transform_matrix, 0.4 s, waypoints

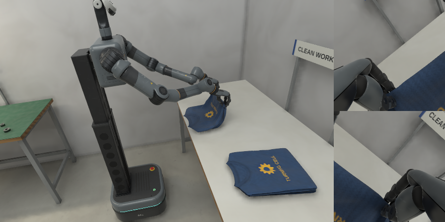R 733 -98 962, 17 1 -98, 98 1 17, 2, tips 18 34 124, 24 53 126, 6 53 125, -13 47 121. L 738 100 962, 18 0 -98, -98 2 -18, 4, tips 13 -33 124, 24 -53 126, 6 -54 125, -13 -49 122. Base. Camera 246 -1249 1655, 7 86 -51, 98 -14 -11
right matrix: -0.012 0.985 0.174 0.733 1.000 0.011 0.008 -0.098 0.006 0.174 -0.985 0.962; gripper: 0.002; thumb: 0.018 0.034 0.124; index: 0.024 0.053 0.126; middle: 0.006 0.053 0.125; ring: -0.013 0.047 0.121
left matrix: -0.018 -0.984 0.178 0.738 -1.000 0.017 -0.004 0.100 0.001 -0.178 -0.984 0.962; gripper: 0.004; thumb: 0.013 -0.033 0.124; index: 0.024 -0.053 0.126; middle: 0.006 -0.054 0.125; ring: -0.013 -0.049 0.122
base: 0.000 0.000 0.000

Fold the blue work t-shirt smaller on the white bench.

right matrix: -0.012 0.985 0.174 0.733 1.000 0.011 0.008 -0.098 0.006 0.174 -0.985 0.963; gripper: 0.000; thumb: 0.019 0.055 0.116; index: 0.023 0.040 0.120; middle: 0.006 0.047 0.122; ring: -0.012 0.047 0.121
left matrix: -0.017 -0.984 0.178 0.738 -1.000 0.016 -0.005 0.100 0.002 -0.178 -0.984 0.962; gripper: 0.000; thumb: 0.019 -0.055 0.116; index: 0.023 -0.040 0.120; middle: 0.006 -0.047 0.122; ring: -0.012 -0.048 0.120
